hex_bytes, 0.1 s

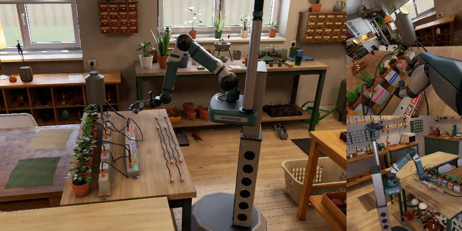R -259 745 1805, -74 46 -49, -51 10 86, 20, tips 17 23 106, 17 74 107, 6 44 75. Base. Camera 909, 0 39 92, 100 -1 0

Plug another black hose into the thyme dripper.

8506BD80087175A765CCD800800800800800800800800800800800800
